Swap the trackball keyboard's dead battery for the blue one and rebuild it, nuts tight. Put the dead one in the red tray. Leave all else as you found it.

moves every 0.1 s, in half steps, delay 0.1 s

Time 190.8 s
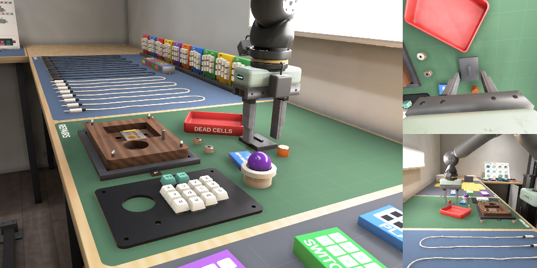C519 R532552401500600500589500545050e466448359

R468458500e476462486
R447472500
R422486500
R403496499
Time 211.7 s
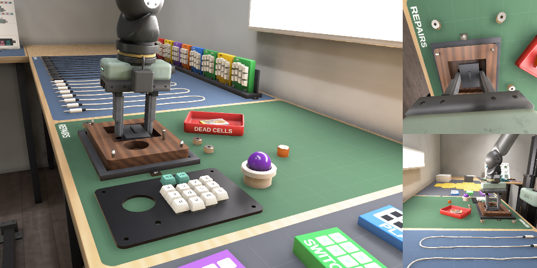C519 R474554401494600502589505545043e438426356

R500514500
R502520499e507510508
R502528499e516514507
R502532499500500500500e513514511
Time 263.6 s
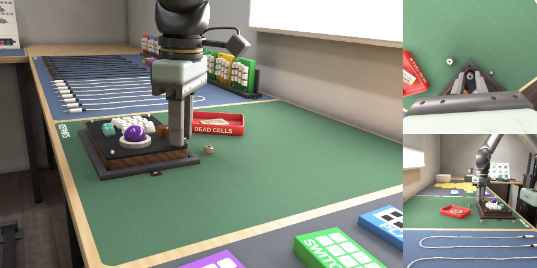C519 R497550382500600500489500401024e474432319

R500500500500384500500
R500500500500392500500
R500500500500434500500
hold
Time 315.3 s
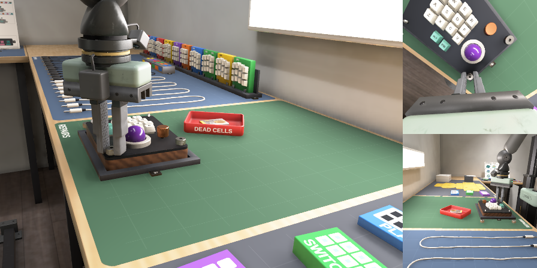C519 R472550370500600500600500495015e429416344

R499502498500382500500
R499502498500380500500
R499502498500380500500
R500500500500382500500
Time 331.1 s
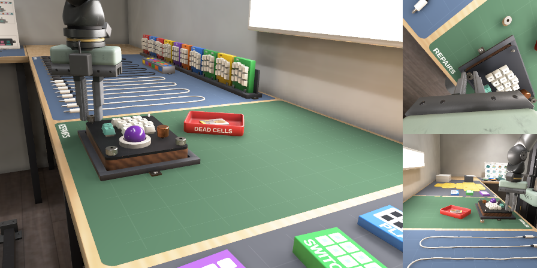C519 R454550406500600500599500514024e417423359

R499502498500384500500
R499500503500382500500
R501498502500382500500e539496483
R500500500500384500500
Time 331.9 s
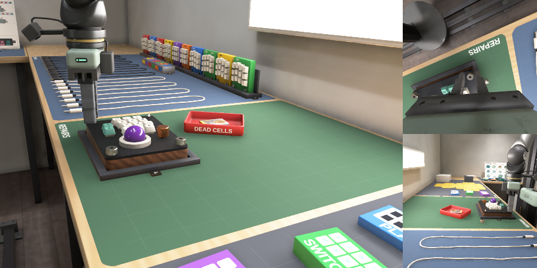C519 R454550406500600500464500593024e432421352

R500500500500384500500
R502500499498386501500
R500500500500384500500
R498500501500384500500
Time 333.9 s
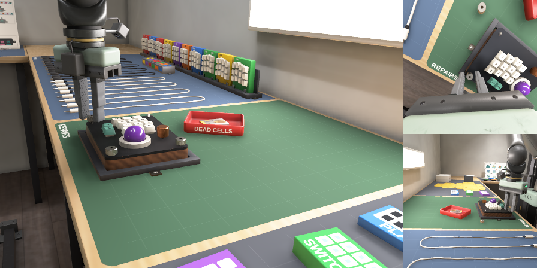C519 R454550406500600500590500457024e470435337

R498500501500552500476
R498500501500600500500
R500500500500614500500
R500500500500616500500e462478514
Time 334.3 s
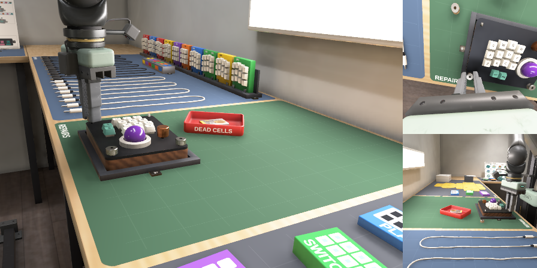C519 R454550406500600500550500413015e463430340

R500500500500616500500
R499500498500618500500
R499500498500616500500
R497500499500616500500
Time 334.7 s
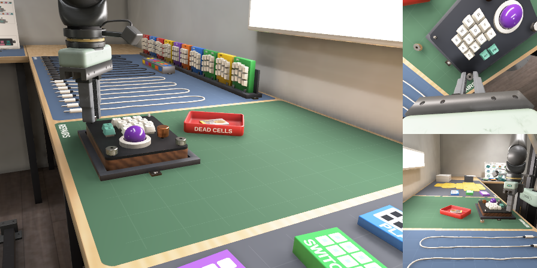C519 R454550406500600500463500407015e454426343

R500500500500616500500
R500500500500616500500
R500500500500616500500e468490513
R500500500500616500500
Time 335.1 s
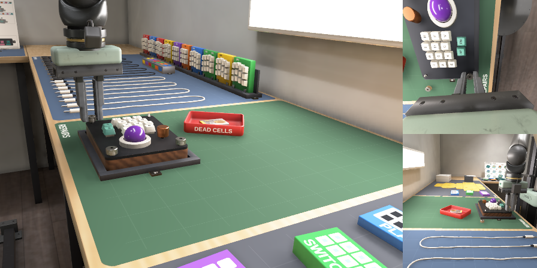C519 R454550406500600500404500471015e445423347

R500500500500616500500
R500500500500614500500
R500500500500616500500
R500500500502616499500
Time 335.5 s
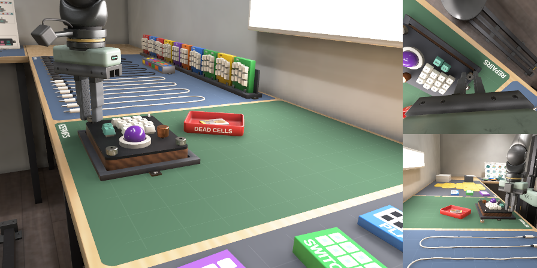C519 R454550406500600500418500557015e437422350

R500500500502616499500e470498512
R499500498500616500500
R499502498500616500500
R499502498500614500500
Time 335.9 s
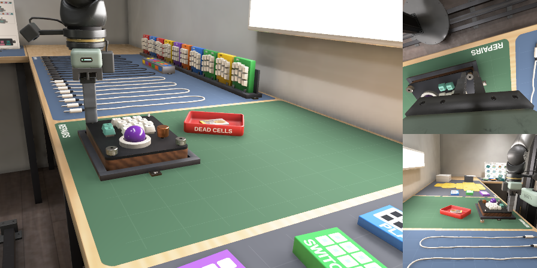C519 R454550406500600500494500600015e430422354

R499502498500616500500
R499502498500616500500
R499502498500616500500e473504513
R499502498500616500500
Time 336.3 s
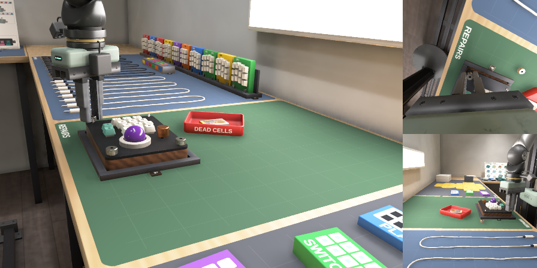C519 R454550406500600500574500567015e422422357

R499502498500616500500
R499502498500608500500
R499502498500566500500
hold
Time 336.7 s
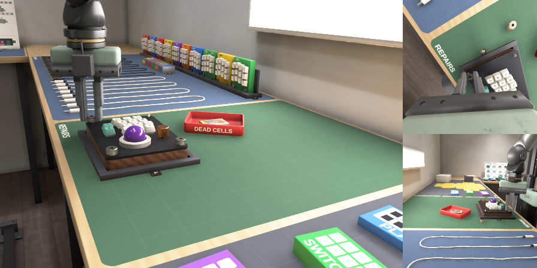C519 R454550406500600500600500500015e416423360

R499502498500502500500
hold
R499502498500492500510
R499502498500450500509
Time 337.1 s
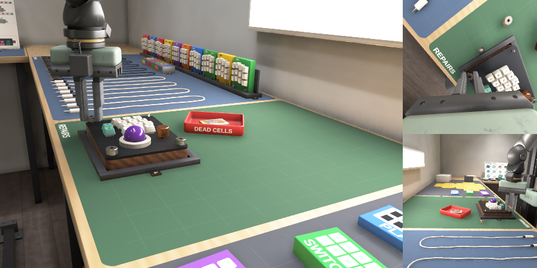C519 R454550406500600500600500501021e416423360

R499502498500404500500
R502498499500386500500
R501498502500384500500e540494482
R501500502500384500500
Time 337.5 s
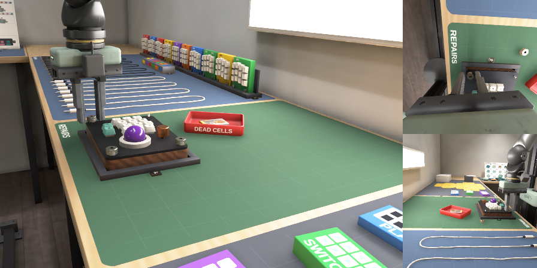C519 R454550406500600500568500573024e423422356

R500500500500384500500
R500500500500384500500
R500500500500384500500
R500500500500384500500
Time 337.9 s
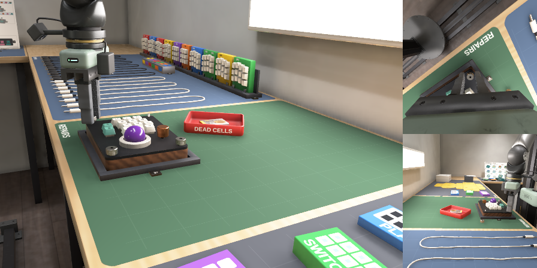C519 R454550406500600500485500599024e430422353

R500498500500384500500e539502483
R501500502500384500500
R500500500500386500500
R500500500498386501500
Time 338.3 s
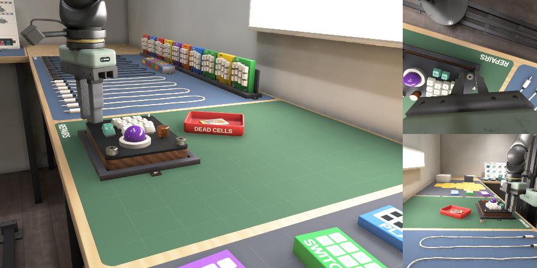C519 R454550406500600500413500550024e438422350

R500500500498384501500
R500500500500384500500
R500500500500384500500e540508482
R500500500500384500500
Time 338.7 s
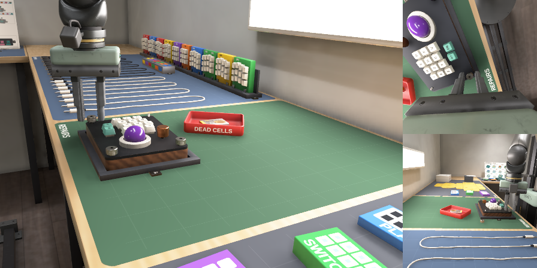C519 R454550406500600500407500463024e446424347

R500500500500384500500
R500500500500384500500
R502500499500384500500
R500502500500384500500e545518482
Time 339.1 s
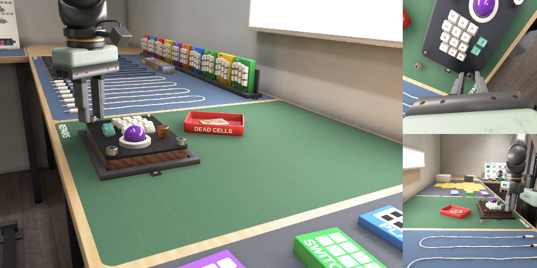C519 R454550406500600500471500404024e454426343

R498500501500384500500
R500500500500386500500
R500500500500386500500
R500500500500384500500e545528482
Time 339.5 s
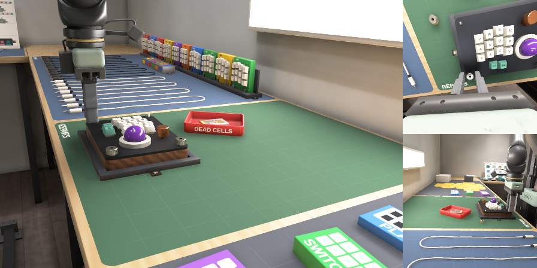C519 R454550406500600500556500417024e464431339

R501500502500392500500
R500500500500434500500
R500500500500478500500
hold
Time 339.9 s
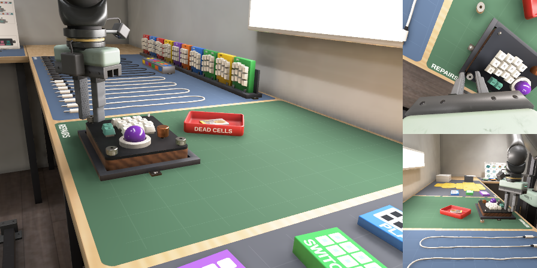C519 R454550406500600500590500457024e470435337

hold
R500502500500552500476
R500502500500600500500
R498500501500614500500e460474515
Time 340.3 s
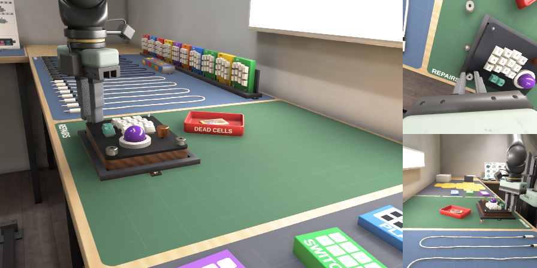C519 R454550406500600500568500427015e466432339

R497500499500616500500
R497500499500618500500
R497500499500618500500
R498500501500616500500
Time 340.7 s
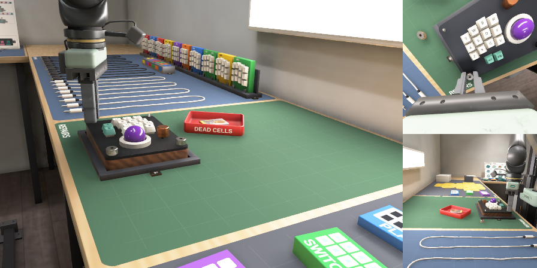C519 R454550406500600500484500401015e456427343

R498500501500614500500e464486513
R498500501500616500500
R498500501502616499500
R498500501502616499500
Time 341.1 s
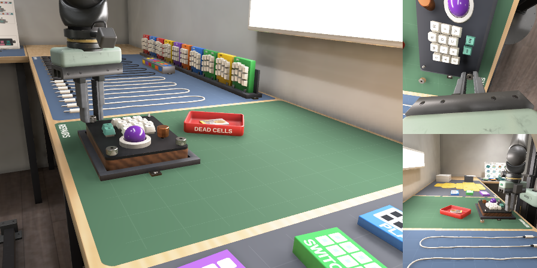C519 R454550406500600500413500450015e447424346

R498500501500616500500
R498500501500616500500
R498500501500616500500e471494514
R498500501500616500500
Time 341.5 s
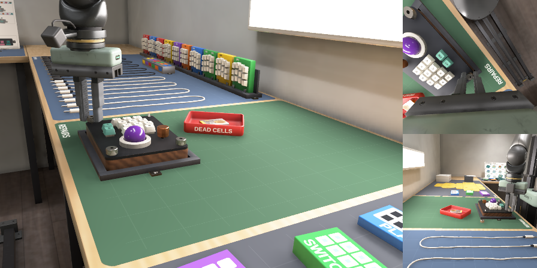C519 R454550406500600500407500537015e439422349

R500500500500616500500
R500500500500616500500
R500500500500616500500
R500500500500616500500
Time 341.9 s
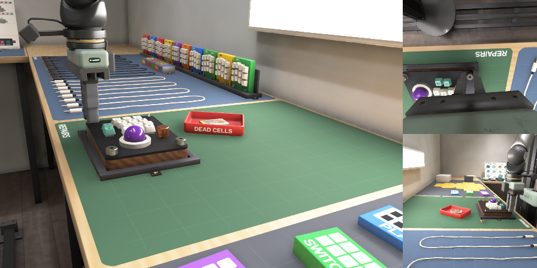C519 R454550406500600500472500596015e432422353

R500500500500616500500e470500512
R502500499500616500500
R501502497500614500500
R501502497499616498500
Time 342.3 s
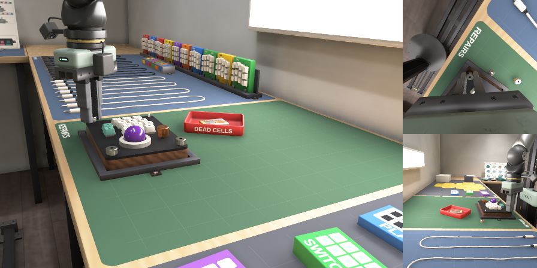C519 R454550406500600500557500582015e424422356

R501502497499616498500
R501502497499616498500e469506515
R501502497499608498500
R501502497500566500500
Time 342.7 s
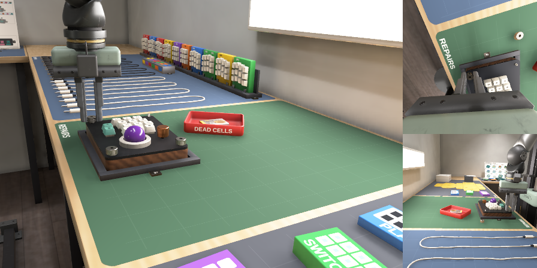C519 R454550407500600500600500509015e417423359

R498502497500522500500
hold
hold
R500500500500500500500
hold
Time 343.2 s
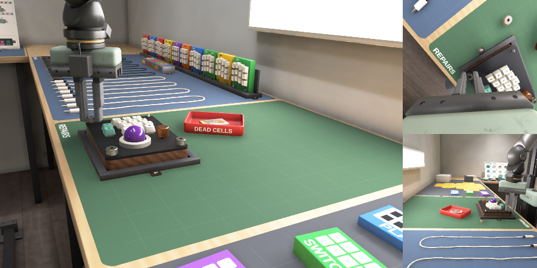C519 R454550406500600501600500498015e416423360

hold
hold
R499500498497448499510
R499500498497398499509
R502500499500384500500
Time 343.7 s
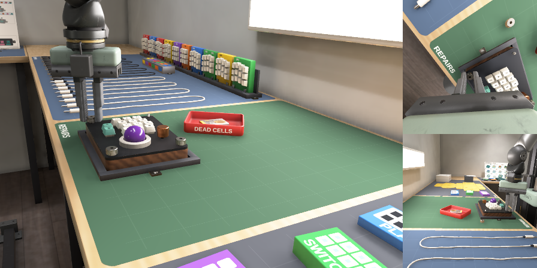C519 R454550406500600500597500525025e419423358

R502500499501384502500
R500500500500384500500
R500500500500384500500e539496483
R498500501500384500500
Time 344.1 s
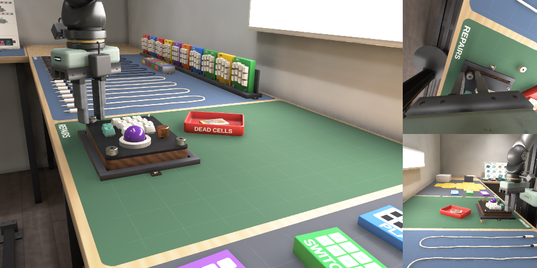C519 R454550406500600500540500591024e427422355

R501500502500384500500
R498500501500384500500
R500500500498384501500
R502500499498384501500
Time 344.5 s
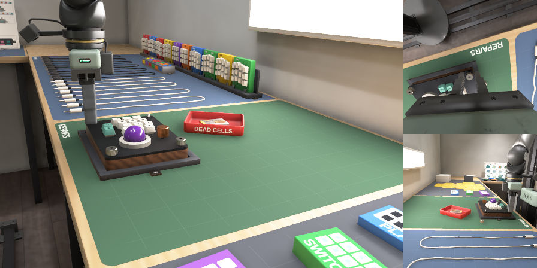C519 R454550406500600500453500589024e434422352

R500500500500384500500e540504482
R500500500500384500500
R500500500500384500500
R500500500500386500500
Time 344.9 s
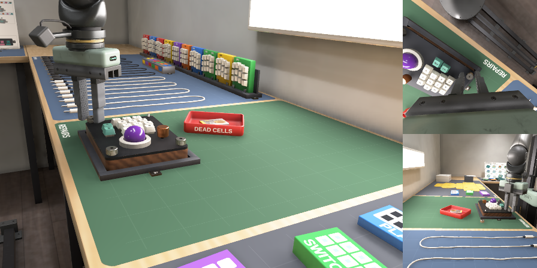C519 R454550406500600500402500518024e442423348

R500500500500384500500
R500500500500384500500
R500500500500384500500
R500500500500384500500e543516483
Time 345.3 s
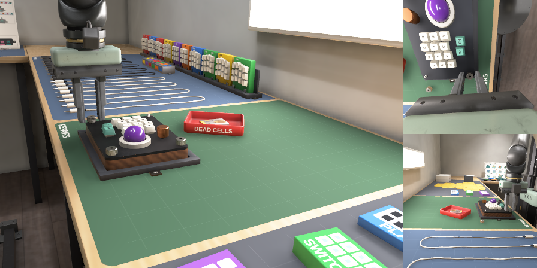C519 R454550406500600500424500435024e450425345

R501500502500384500500
R500500500499384498500
R500500500499386498500
R500500500500386500500e548524483
